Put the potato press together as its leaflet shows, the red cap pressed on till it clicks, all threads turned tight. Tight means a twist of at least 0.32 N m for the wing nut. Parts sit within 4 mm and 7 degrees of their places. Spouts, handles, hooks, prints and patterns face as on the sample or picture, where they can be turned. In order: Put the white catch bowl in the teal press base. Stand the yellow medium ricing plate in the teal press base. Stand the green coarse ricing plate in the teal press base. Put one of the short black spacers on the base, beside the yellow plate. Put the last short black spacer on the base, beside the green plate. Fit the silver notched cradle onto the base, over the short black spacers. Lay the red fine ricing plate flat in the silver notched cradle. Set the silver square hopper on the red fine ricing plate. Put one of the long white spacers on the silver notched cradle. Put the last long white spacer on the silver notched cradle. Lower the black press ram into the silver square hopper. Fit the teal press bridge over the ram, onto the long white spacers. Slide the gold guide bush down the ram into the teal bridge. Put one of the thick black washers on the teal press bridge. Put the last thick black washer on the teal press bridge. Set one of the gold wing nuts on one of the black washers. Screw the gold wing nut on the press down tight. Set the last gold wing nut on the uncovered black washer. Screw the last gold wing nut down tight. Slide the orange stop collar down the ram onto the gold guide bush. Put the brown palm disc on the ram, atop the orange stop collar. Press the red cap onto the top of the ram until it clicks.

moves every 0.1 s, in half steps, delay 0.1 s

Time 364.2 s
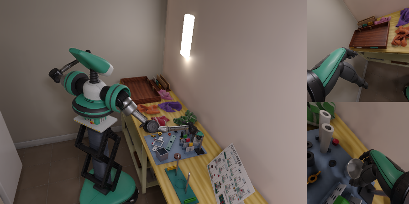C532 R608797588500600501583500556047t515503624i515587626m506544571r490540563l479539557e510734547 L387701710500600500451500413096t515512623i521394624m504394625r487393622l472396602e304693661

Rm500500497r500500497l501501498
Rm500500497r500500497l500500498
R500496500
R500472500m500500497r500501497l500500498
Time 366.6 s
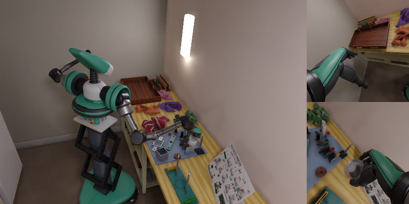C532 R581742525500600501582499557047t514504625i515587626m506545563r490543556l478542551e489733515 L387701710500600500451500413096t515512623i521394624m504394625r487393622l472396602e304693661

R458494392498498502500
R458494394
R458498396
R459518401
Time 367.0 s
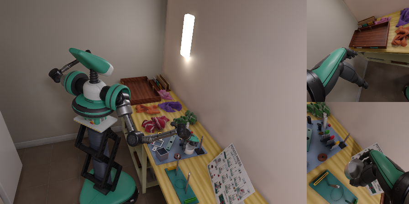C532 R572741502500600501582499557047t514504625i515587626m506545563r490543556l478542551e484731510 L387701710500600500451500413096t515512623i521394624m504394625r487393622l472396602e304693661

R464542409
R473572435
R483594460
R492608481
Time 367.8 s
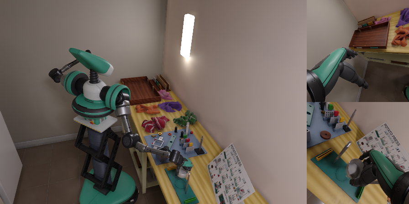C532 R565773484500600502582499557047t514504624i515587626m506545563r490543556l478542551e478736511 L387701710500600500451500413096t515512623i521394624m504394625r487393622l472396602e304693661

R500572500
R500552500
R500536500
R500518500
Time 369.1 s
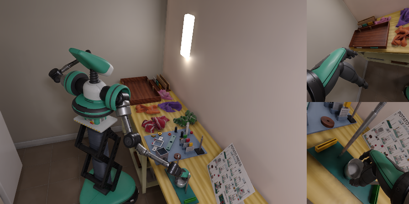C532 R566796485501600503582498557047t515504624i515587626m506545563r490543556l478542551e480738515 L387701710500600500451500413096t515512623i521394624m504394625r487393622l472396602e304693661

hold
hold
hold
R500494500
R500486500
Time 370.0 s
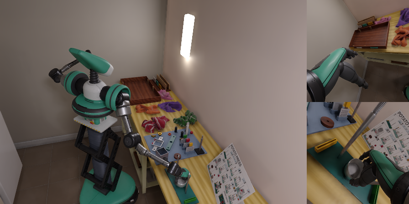C532 R565794485501600502582498557047t515504624i515587626m506545563r490543556l478542551e480738515 L387701710500600500451500413096t515512623i521394624m504394625r487393622l472396602e304693661

hold
hold
R500508500
R500516500
R500512500
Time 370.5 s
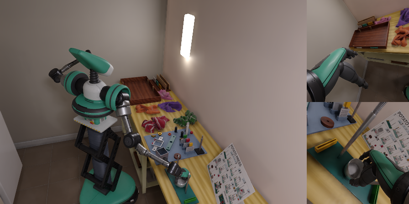C532 R566795485501600502582498557047t515504624i515587626m506545563r490543556l478542551e480738515 L387701710500600500451500413096t515512623i521394624m504394625r487393622l472396602e304693661

R500504500
hold
hold
R500500500
R500494500
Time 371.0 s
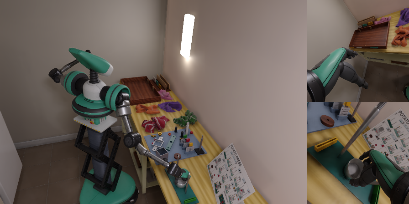C532 R566796485501600502582498557047t515504624i515587626m506545563r490543556l478542551e480738515 L386701710500600500451500413096t515512623i521394624m504394625r487393622l472396602e304693661

R498490500
R498488502
R500492502
R500496500t500519500
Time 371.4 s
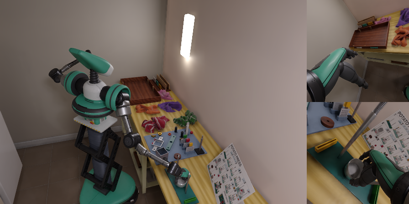C532 R566794485501600502582498557047t515504624i515587626m506545563r490543556l478542551e480738515 L387701709500600500451500413096t515512623i521394624m504394625r487393622l472396602e304693661

hold
hold
hold
R500508500
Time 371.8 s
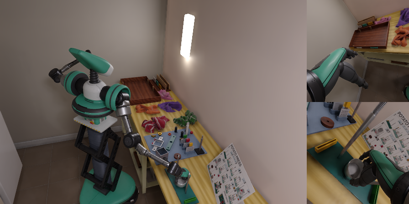C532 R566794485501600502582498557047t514504625i515587626m506545563r490543556l478542551e480738515 L387701710500600500451500413096t515512623i521394624m504394625r487393622l472396602e304693661

R500516500
R500512502500500502500
hold
hold
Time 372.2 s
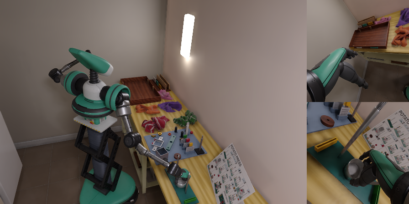C532 R566796485500600502582498557047t514504625i515587626m506545563r490543556l478542551e480738515 L386701710500600500451500413096t515512623i521394624m504394625r487393622l472396602e304693661

hold
R498494500
R500488502
R500488502t502520499
hold
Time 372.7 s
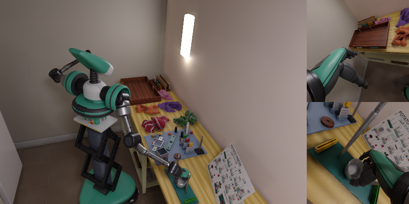C532 R566794485500600502582499557047t514504625i515587626m506545563r490543556l478542551e480738515 L387701709500600500451500413096t515512623i521394624m504394625r487393622l472396602e304693661

hold
hold
R500508498
R500516498
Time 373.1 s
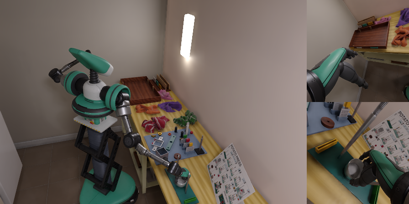C532 R565794485500600502582499557047t514504624i515587626m506545563r490543556l478542551e480738515 L386701710500600500451500413096t515512623i521394624m504394625r487393622l472396602e304693661

R500512500
hold
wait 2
R500494500
R500486500
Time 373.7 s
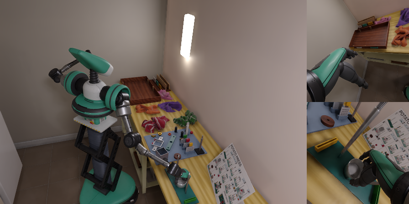C532 R566796485500600502582498557047t514504624i515587626m506545563r490543556l478542551e480738515 L386701710500600500451500413096t515512623i521394624m504394625r487393622l472396602e304693661

R500488500
hold
hold
hold
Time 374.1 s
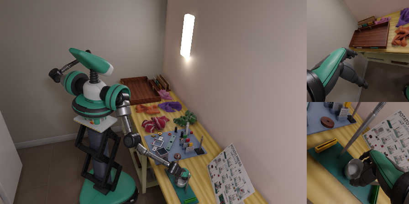C532 R566794485500600502582499557047t515504624i515587626m506545563r490543556l478542551e480738514 L386701710500600500451500413096t515512623i521394624m504394625r487393622l472396602e304693661

R500500500
R500506500
R500510500
R500508502
hold
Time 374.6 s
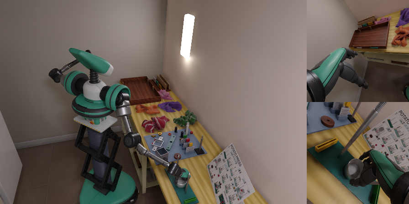C532 R566796485500600502582499557047t515504624i515587626m506545563r490543556l478542551e480738515 L387701710500600500451500413096t515512623i521394624m504394625r487393622l472396602e304693661

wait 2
Rt501511500i501490500
Rt500501500i500499500
Rt500499500i500501500
Rt500499500i500501500
Rt500498500i500501500
Rt500498500i500502500
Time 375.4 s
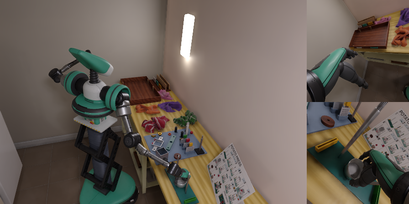C532 R566796485500600502582499557050t514502624i515589625m506545563r490543556l478542551e480738515 L386701710500600500451500413096t515512623i521394624m504394625r487393622l472396602e304693661

Rt500492500i500509500m500499504r500499502l500499501
Rt500494500i500508500m500500506r500498506l501498505
Rm500500506r500499505l500498504
Rm500500506r500499503l500500504
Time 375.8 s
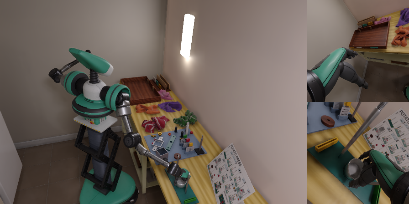C532 R566796485500600502582499557061t514495624i515598625m506544568r490541560l478540554e480738515 L386701710500600500451500413096t515512623i521394624m504394625r487393622l472396602e304693661

Rm500499505r500500502l500499504
Rr500500502l501499504
Rm500500502r500500502
Rr500500502
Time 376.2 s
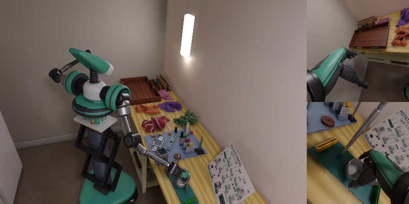C532 R566796485500600502582499557061t514495624i515598625m506543573r490541563l479539559e480738515 L386701710500600500451500413096t515512623i521394624m504394625r487393622l472396602e304693661

Rr500500502l500500501
R500488500r500500502
R500464500
R500438500r500499501
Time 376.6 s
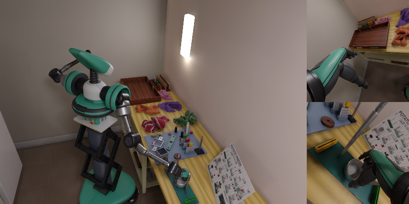C532 R566794485500600502582499557061t514495624i515598625m506544574r490541565l478539560e480738515 L387701710500600500451500413096t515512623i521394624m504394625r487393622l472396602e304693661

R500418500
R500404500
R502396504
R503394508
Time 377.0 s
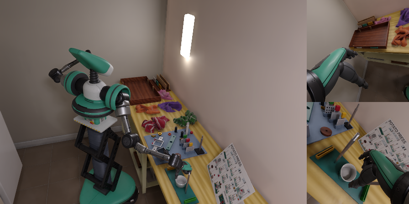C532 R565776485500600502582499557061t514495624i515598625m506544574r490540566l478539560e478737512 L386701710500600500451500413096t515512623i521394624m504394625r487393622l472396602e304693661

R506394517500502500500
R509400529500504500500t500505500i500495500
R513408544498504500500t500511500i500489500
R521428563496506498500t500512500i500489500e515504510
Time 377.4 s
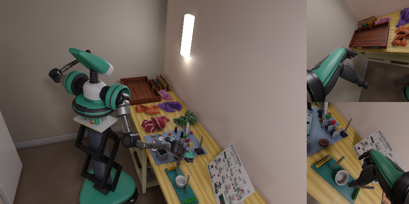C532 R567754490500600501583499556056t515498624i515594626m506544574r490540566l478539560e478733509 L386701709500600500451500413096t515512623i521394624m504394625r487393622l472396602e304693661

R529460584494508497500t500512500i500489500
R531492596494510497500t500512500i500489500
R533514600492510497500t500501500i500499500
R533524600493510495500t501506500i501494500m500500499r500500499l501500499
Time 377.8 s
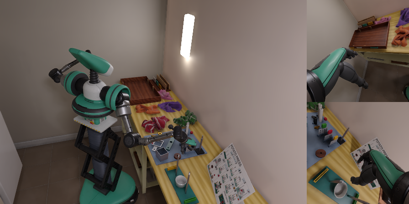C532 R573747508502600496586500550033t515513624i515580626m506544574r490540566l478539560e480736512 L386701710500600500451500413096t515512623i521394624m504394625r487393622l472396602e304693661

R533528600494510495500t500501500i500496500m500500501r499500500l501500500
R533528598494510497500t500503500r500500501
R533526598494510497500t500501500i500497500m500500501r500500501
R533526600493510495500t501509499i501491499m500500498r500501498l500500499
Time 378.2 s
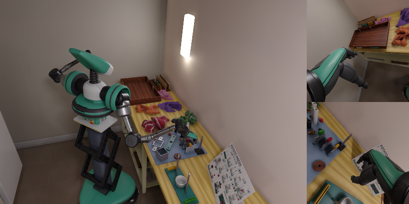C532 R580753529503599490590501544030t515515625i515576626m506544575r490540566l479539560e482741518 L386701710500600500451500413096t515512623i521394624m504394625r487393622l472396602e304693661

R533528600493508495500t501500500i500499500m500500499r500501500l500501500
R531530596494508497500t500501500i500503500l500500501
R530538590494510497500t499498500m500500501r500500501l500500501
R525546577494508497500
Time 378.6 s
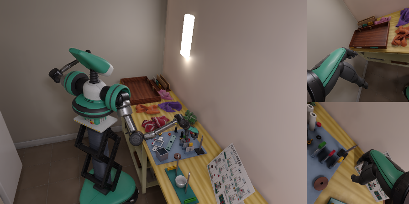C532 R588761552505599484593501536026t515518624i515576625m506543574r490541566l479539560e488743526 L386701710500600500451500413096t515512623i521394624m504394625r487393622l472396602e304693661

R517554558496506498500
R510556535
R504550517500500498500
R502534504500500498500
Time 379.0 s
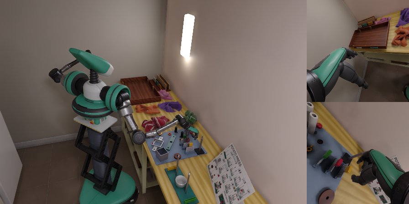C532 R590771560505598482594501533027t515518624i515576625m506543574r490541566l479539560e489744530 L387701710500600500451500413096t515512623i521394624m504394625r487393622l472396602e304693661

R500516498
hold
R498500500
hold
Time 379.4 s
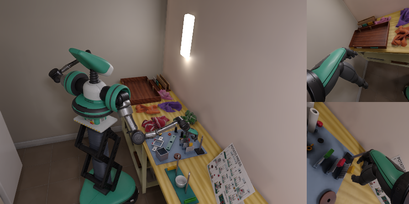C532 R590774560506598482594501533027t515518624i515576625m506543574r490541566l479539560e488745531 L386701710500600500451500413096t515512623i521394624m504394625r487393622l472396602e304693661

hold
hold
R500516498
R500532498
R500536500
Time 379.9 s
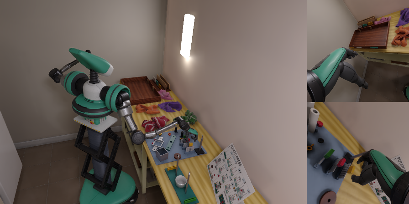C532 R590775560506598482594501533027t515518624i515576625m506543574r490541566l479539560e488745531 L386701710500600500451500413096t515512623i521394624m504394625r487393622l472396602e304693661

R500528500
R500516500
hold
hold
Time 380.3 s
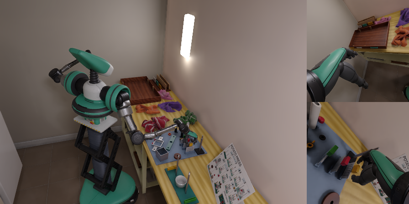C532 R590781560506598482594501533027t515518624i515576625m506543574r490541566l479539560e486746532 L387701710500600500451500413096t515512623i521394624m504394625r487393622l472396602e304693661

Rt501503500i500497500
Rt501505500i500495500
Rt500505500
Rt500504500i500495500
Rt500503500i500495500
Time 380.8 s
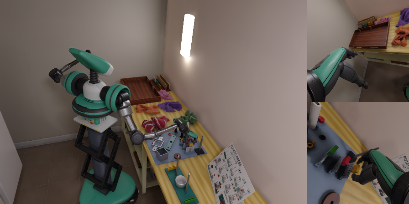C532 R590781560506598482594501533020t515523624i515572625m506543574r490541566l479539560e486746532 L387701710500600500451500413096t515512623i521394624m504394625r487393622l472396602e304693661

Rt500503500i500495500
Rt500503500i500495500
Rt500504500i500495500
Rt500501500i499500500
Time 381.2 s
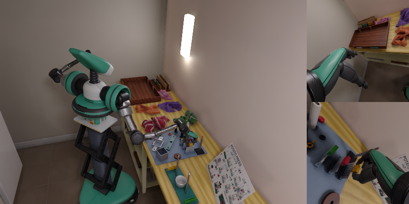C532 R590781560506598482594501533015t515526624i516567626m506543574r490541566l479539560e486746532 L386701710500600500451500413096t515512623i521394624m504394625r487393622l472396602e304693661

Rt500504499i500494498m500500499r500500499l500500499
Rt500510498i501489497m500500497r500500497l500500497
Rt501514496i502485495l501500497
Ri502487496m500500497r500500497
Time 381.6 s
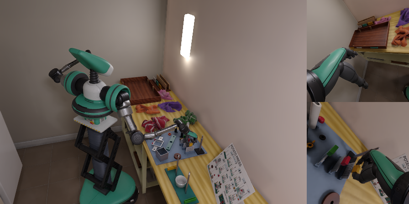C532 R590781560506598482594501533013t515526624i515565625m506544573r490541565l478539559e486746532 L386701710500600500451500413096t515512623i521394624m504394625r487393622l472396602e304693661

Rt501515496i502486496m500500497r500500497l501501497
Rm500500497
Rm500500497r500500497l500500498
Rm500500497r500500497l500500498
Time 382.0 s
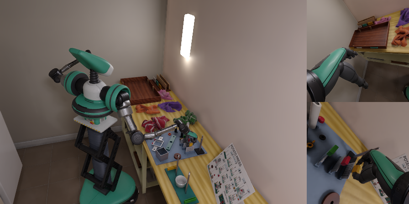C532 R590781560506598482594501533013t515527624i515565625m506544568r490541560l479540555e486746532 L387701710500600500451500413096t515512623i521394624m504394625r487393622l472396602e304693661

R498494500
R498470498m500500497r500501497l500501498
R495448493
R473446469500500498500
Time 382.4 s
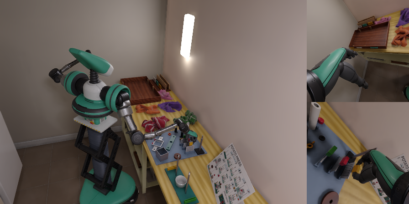C532 R590777560506598482594500533013t515527624i515565625m507544565r490541557l479540552e486746531 L387701710500600500451500413096t515512623i521394624m504394625r487393622l472396602e304693661

R448460442m500501498r499501499l500501499
R431476422500500498500
R425486415502498496500
R424492413502498496500
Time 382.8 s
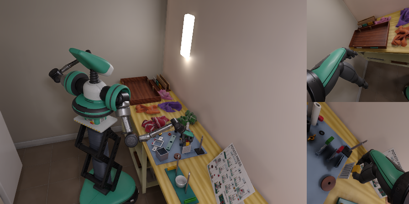C532 R579770547508598482594498534013t515527624i515565625m507545563r490542556l478542551e477747525 L387701710500600500451500413096t515512623i521394624m504394625r487393622l472396602e304693661

R425494415502500496500
R427494417
R429494417500500498500
R434494426500498498500
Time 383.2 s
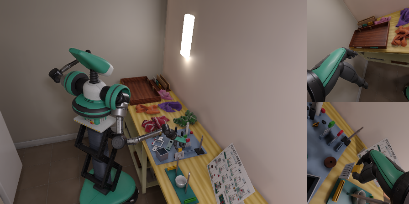C532 R561769528511598485594494534013t515527624i515565625m507545563r490542556l478542551e453745518 L387701710500600500451500413096t515512623i521394624m504394625r487393622l472396602e304693661

R443498437502500498500
R459506453502500498500
R474512467
R486510482
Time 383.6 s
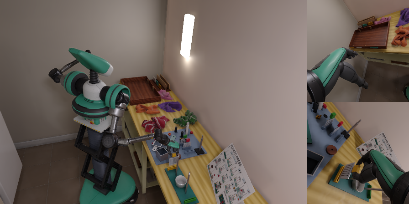C532 R552770517513598486594492534013t515527624i515565625m507545563r490542556l478542551e442743517 L386701709500600500451500413096t515512623i521394624m504394625r487393622l472396602e304693661

hold
hold
hold
hold
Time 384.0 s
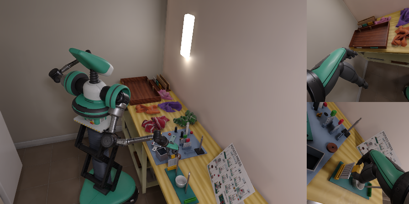C532 R551771516513598486594493534013t515527624i515565625m507545563r490542556l478542551e441743517 L387701710500600500451500413096t515512623i521394624m504394625r487393622l472396602e304693661

R502502502
R504504502
R504504502
R504504502
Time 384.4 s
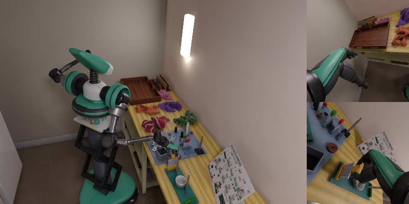C532 R552772517513598486594493534013t515527624i515565625m507545563r490542556l478542551e441743517 L386701710500600500451500413096t515512623i521394624m504394625r487393622l472396602e304693661

R502504500
R502504500
hold
hold
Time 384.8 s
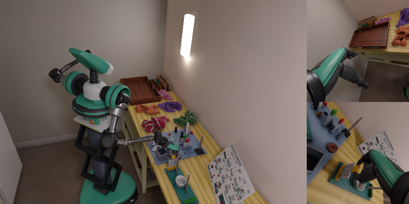C532 R552773517513598486594493534013t515527624i515565625m507545563r490542556l478542551e442743517 L386701710500600500451500413096t515512623i521394624m504394625r487393622l472396602e304693661

hold
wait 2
R500500500
R500502500
R498502500
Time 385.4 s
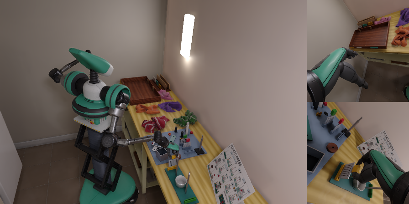C532 R552773517513598486594493534013t515527624i515565625m507545563r490542556l478542551e442743517 L386701710500600500451500413096t515512623i521394624m504394625r487393622l472396602e304693661

R498502500
R500502500
R500504500
hold
